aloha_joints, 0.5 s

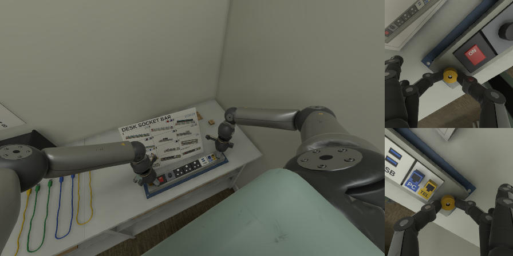R joints 40 62 -69 92 -63 -24 161, 435 -409 64, 4 -3 -100, 63 -78 5, 19, tips 0 -20 144, 23 86 142, 0 16 146, -23 77 145. L joints 81 0 -129 79 -52 -5 -150, 472 8 63, 3 4 -100, -79 -62 -5, 18, tips 0 21 144, 23 -80 144, 0 -15 146, -23 -77 145. Torso joints 918. Base. Head -30 50. Camera 123 -41 840, 55 -32 -77, -50 -87 0
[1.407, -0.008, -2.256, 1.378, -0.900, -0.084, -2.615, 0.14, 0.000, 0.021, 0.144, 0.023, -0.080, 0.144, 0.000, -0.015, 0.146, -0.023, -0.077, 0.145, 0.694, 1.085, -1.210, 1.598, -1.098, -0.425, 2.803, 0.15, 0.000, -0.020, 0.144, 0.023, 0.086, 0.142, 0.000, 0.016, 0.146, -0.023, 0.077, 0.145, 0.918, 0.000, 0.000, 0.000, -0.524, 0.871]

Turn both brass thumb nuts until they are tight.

[1.387, 0.016, -2.199, 1.372, -0.951, -0.097, -2.433, 0.16, 0.000, 0.022, 0.144, 0.023, -0.080, 0.144, 0.000, -0.016, 0.146, -0.023, -0.078, 0.145, 0.711, 1.098, -1.229, 1.612, -1.093, -0.418, 2.610, 0.17, 0.000, -0.022, 0.144, 0.023, 0.088, 0.141, 0.000, 0.017, 0.147, -0.023, 0.078, 0.145, 0.918, 0.000, 0.000, 0.000, -0.524, 0.871]
